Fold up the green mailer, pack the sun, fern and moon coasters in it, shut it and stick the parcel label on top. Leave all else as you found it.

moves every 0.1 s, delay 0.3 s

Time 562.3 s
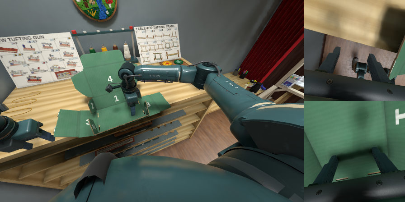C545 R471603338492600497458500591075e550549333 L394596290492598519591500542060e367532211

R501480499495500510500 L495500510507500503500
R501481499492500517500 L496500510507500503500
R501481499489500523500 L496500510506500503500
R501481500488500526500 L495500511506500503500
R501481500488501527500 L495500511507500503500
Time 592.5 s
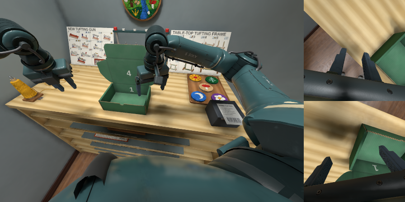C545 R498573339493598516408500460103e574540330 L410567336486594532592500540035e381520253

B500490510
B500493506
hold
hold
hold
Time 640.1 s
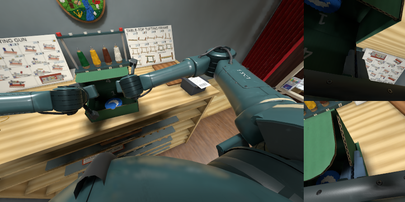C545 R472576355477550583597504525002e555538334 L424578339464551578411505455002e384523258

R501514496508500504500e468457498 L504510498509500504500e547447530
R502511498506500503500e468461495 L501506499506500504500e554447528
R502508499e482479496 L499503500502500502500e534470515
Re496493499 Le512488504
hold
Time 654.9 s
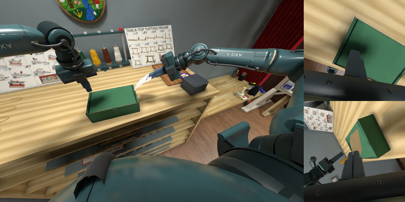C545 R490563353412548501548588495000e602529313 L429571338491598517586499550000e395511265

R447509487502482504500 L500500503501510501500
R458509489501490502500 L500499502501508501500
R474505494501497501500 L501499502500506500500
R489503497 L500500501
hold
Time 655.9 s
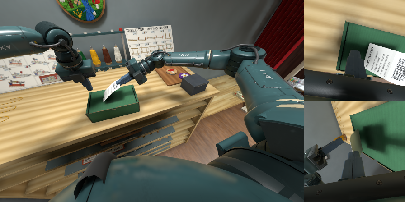C545 R459568346414542472540591513000e573535330 L429572340494598520595500531000e394512265

R500527501 L518515506
R500525501 L517514506
R500521500 L514511505e511501509
R500516500 L511510504
R500509500 L506511502
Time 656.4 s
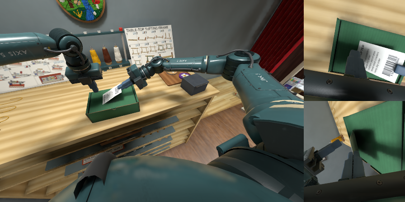C545 R459578346414542471540591513000e572540330 L435577342494598519595500531000e398515269

L503514501
L501516500
L501515500
L501512500
L500509500
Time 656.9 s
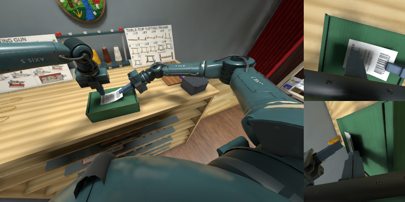C545 R459582346414542472540591513000e572543330 L438583344494598519595500531000e400516272

L500507500
L500506500
L500506500
R500501500 L500506500500500500500
hold
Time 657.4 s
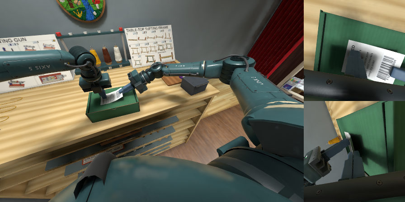C545 R459582346414542472540591513000e572543331 L439588344494598520595500531000e400519272

hold
R500503500
R500505500500500500512
hold
hold
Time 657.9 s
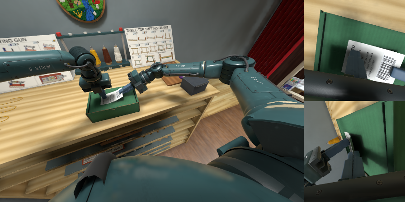C545 R459582346414542472540591513000e572543331 L439588344494598520595500531000e400519272

hold
R501500501
R506497503
R512494505
R515493506
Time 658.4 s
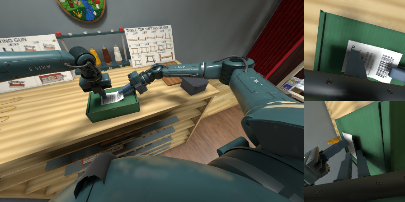C545 R459583346414542472540591514012e572543331 L439588344494598520595500531000e400519272

R517492507e511492497
R526487510
R536482512 L501504501
R542480514 L505500502
R542481515 L512495504
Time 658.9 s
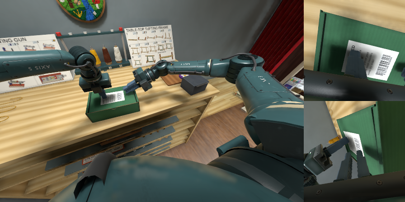C545 R468578349414542472540591513012e579539329 L439587344494598520595500531000e400518272

R542480515 L519494506
R541480513 L522498507
R534484511 L516506506
R525489509 L508510503
R513494504 L502507501
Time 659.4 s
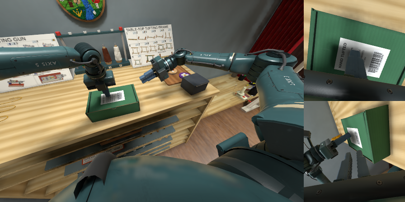C545 R490567356414542472540591513012e592536321 L446586346494598520595500531000e405518275

L502505500
R500500501 L506500502
L512495504
L519495506
L522498506
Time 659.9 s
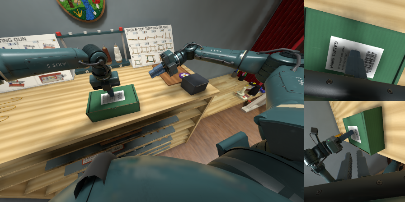C545 R497564359414542472540591513012e595535320 L448587347494598520595500531000e408519277

L517505505
L508509503
L501508501
hold
hold
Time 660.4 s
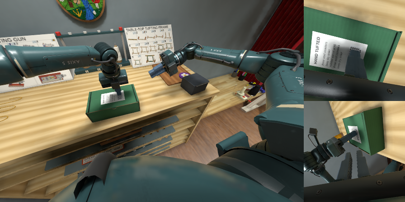C545 R497564359414542472540591513012e595535320 L457587350494598520595500531000e414520281

hold
hold
R500501501
R500501502
hold
R500501501
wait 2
R503497497500500500540 L493488495500500500540e494487495
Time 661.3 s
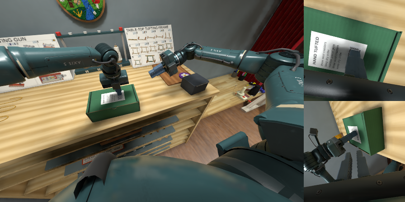C545 R497564359414542472540591513012e595536320 L457587350494598520595500531000e414520281

R506494494500500500540 L485471488500500500540e484478487
R507491491500500500540 L475463480500500500540
R507492490500500500537 L468470473500500500540
R507492492 L463474472500500500540
R507492492 L462476471500500500532
R507491491 L462476471
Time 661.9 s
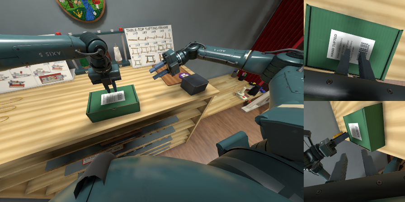C545 R500562355414542472540591513045e598535317 L445574340494598520595500531033e404512273

R508492491 L462477470
R508492491 L463476471e474491464
R507492491 L464477472e478492464
R506493493 L470481476
R504495495 L478487482
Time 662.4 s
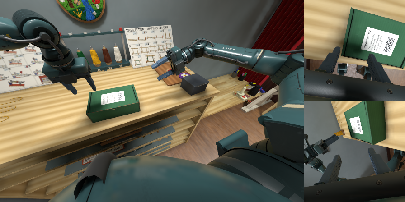C545 R503558351414542472540591513060e603534313 L427563326494598521595499531060e387507254

R502497498 L488493491
R501500499 L496497497
hold
hold
hold
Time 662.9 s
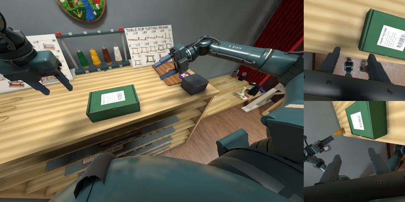C545 R505555349414542472540591513060e605534311 L417556319494598520595499531060e381506244

hold
R500500500
hold
hold
hold
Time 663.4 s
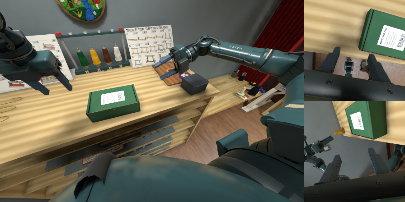C545 R505556349414542472540591513060e605534311 L418556319494598520595500531060e381506244

hold
hold
hold
hold
hold
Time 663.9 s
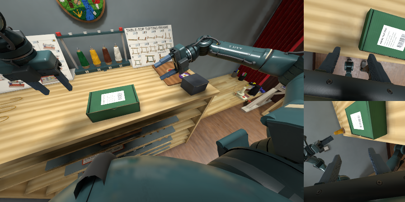C545 R505556349414542472540591513060e605534311 L418556319494598520595500531060e381506244

done
